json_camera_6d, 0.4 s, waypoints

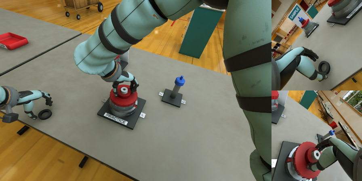R -44 4 487, -10 70 71, 87 -28 40, 48, tips 11 8 105, 18 70 105, 3 68 106. L -346 71 474, -11 70 71, -31 66 -69, 52, tips 13 -7 105, 18 -72 105, 4 -71 105. Base. Head -24 32. Camera 1260, 10 -70 -71
{"right": {"position": [-0.044, 0.004, 0.487], "rotation": [-0.474, -0.660, 0.583, 0.875, -0.276, 0.399], "gripper": 0.048, "thumb": [0.011, 0.008, 0.105], "index": [0.018, 0.070, 0.105], "middle": [0.003, 0.068, 0.106]}, "left": {"position": [-0.346, 0.071, 0.474], "rotation": [0.946, 0.292, -0.144, -0.307, 0.655, -0.690], "gripper": 0.052, "thumb": [0.013, -0.007, 0.105], "index": [0.018, -0.072, 0.105], "middle": [0.004, -0.071, 0.105]}, "base": [0.000, 0.000, 0.000], "head": [-0.417, 0.559]}

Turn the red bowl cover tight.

{"right": {"position": [-0.043, 0.004, 0.487], "rotation": [-0.937, -0.304, 0.172, 0.335, -0.646, 0.686], "gripper": 0.056, "thumb": [0.013, 0.005, 0.105], "index": [0.018, 0.074, 0.105], "middle": [0.003, 0.073, 0.106]}, "left": {"position": [-0.346, 0.071, 0.473], "rotation": [0.946, 0.292, -0.143, -0.307, 0.656, -0.689], "gripper": 0.052, "thumb": [0.013, -0.007, 0.105], "index": [0.018, -0.072, 0.105], "middle": [0.004, -0.072, 0.105]}, "base": [0.000, 0.000, 0.000], "head": [-0.416, 0.558]}
